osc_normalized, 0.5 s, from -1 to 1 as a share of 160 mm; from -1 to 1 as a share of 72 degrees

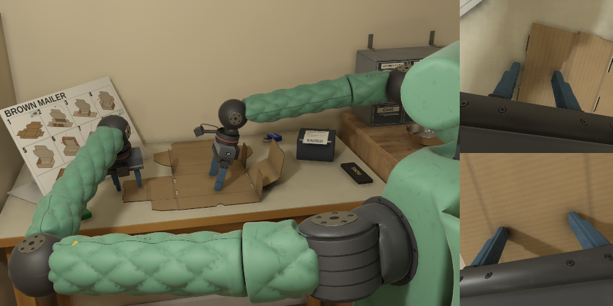R 797 166 17, 7 27 -96, 97 -26 0, 94. L 866 412 24, 31 -19 -93, -26 -96 11, 50. Camera -534 713 698, 84 -38 -38, -42 -91 -2

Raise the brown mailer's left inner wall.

[0.000, -0.001, 0.000, 0.000, 0.000, -0.001, -0.72, -0.001, -0.020, -0.054, 0.000, 0.000, -0.001, 0.09]
